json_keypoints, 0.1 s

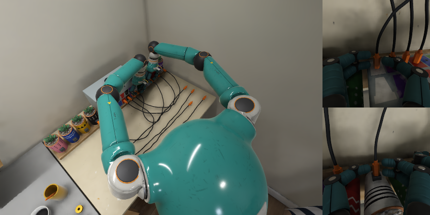R 648 -114 48, -9 19 -98, -37 91 21, 21, tips 0 -20 129, 12 18 130, -12 19 130. L 599 11 45, -1 20 -98, -32 93 20, 20, tips 0 19 130, 12 -18 130, -12 -18 130. Base. Camera -55 187 786, 52 -27 -81, -48 -87 -2
{"right": {"points": [658.8, -136.4, 165.5, 655.1, -132.3, 43.9, 640.2, -95.3, 52.4], "thumb": [0.0, -19.6, 129.2], "index": [11.5, 17.9, 130.2], "middle": [-11.5, 18.6, 130.0]}, "left": {"points": [600.6, -13.1, 162.7, 593.0, 30.0, 49.2, 605.7, -7.2, 41.3], "thumb": [0.0, 19.1, 129.6], "index": [11.5, -17.9, 130.4], "middle": [-11.5, -18.1, 130.1]}, "base": [0.0, 0.0, 0.000]}

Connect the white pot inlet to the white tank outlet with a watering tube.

{"right": {"points": [657.6, -137.0, 170.5, 654.8, -135.3, 48.4, 638.0, -93.6, 58.0], "thumb": [0.0, -22.0, 129.6], "index": [11.5, 21.6, 131.1], "middle": [-11.5, 20.9, 130.9]}, "left": {"points": [598.4, -13.5, 168.7, 589.6, 33.2, 56.0, 604.7, -11.2, 46.5], "thumb": [0.0, 23.3, 130.9], "index": [11.5, -21.5, 130.9], "middle": [-11.5, -21.3, 130.6]}, "base": [-0.1, -0.1, 0.000]}
